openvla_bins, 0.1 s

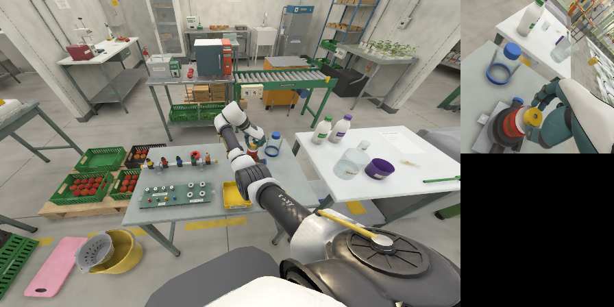R 119 -47 785, 1 69 72, 100 -2 1, 34, tips 15 22 124, 24 71 125, 6 71 125, -10 40 66, -21 39 59. Base. Head -22 46. Camera 685, 0 -69 -72

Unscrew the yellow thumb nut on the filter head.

128 128 128 128 128 127 75 128 129 128 128 127 128 128 127 128 128 128 128 128 128 128 128 128 128 128 128
